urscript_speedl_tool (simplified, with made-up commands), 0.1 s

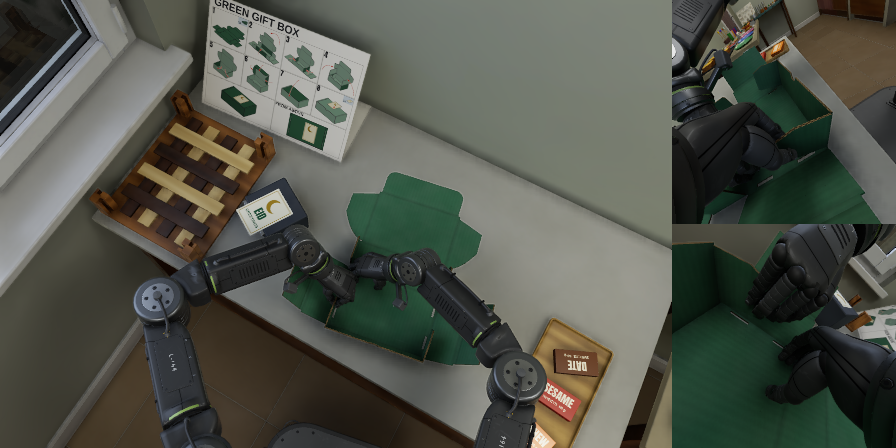R 73 1301 382, -4 100 -6, -91 -1 41, 38, tips 13 14 104, 18 64 105, 4 66 105, -10 65 102, -23 66 92. L 4 1268 325, -6 98 -19, -94 0 33, 0, tips 14 -30 104, 18 -40 105, 3 -42 104, -10 -38 101, -23 -40 92. Base. Camera 1316, 0 93 38, 100 0 0

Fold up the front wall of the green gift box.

right: speedl(in_tool([0.000, 0.000, 0.000, 0.00, 0.00, 0.00]), a=5)
right: rq_move(120)
right: set_thumb([0.000, 0.000, 0.000])
right: set_index([0.000, 0.000, 0.000])
right: set_middle([0.000, 0.000, 0.000])
right: set_ring([0.000, 0.000, 0.000])
right: set_little([0.000, 0.000, 0.000])
left: speedl(in_tool([-0.020, 0.007, 0.026, -0.04, 0.04, -0.01]), a=5)
left: rq_move(255)
left: set_thumb([0.000, 0.000, 0.000])
left: set_index([-0.004, 0.019, -0.007])
left: set_middle([0.006, 0.025, -0.016])
left: set_ring([0.000, 0.000, 0.000])
left: set_little([0.000, 0.000, 0.000])
set_base([0.000, 0.000, 0.00])
